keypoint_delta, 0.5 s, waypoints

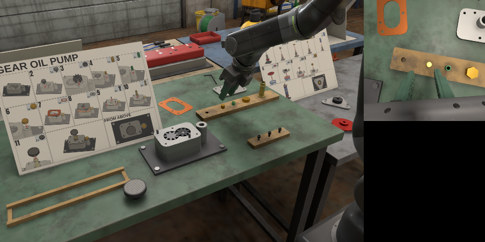R 137 477 906, -27 92 30, 74 0 67, 34. Camera 1401, -1 54 84, 100 3 0

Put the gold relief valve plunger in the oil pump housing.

R500523515505500505499499498
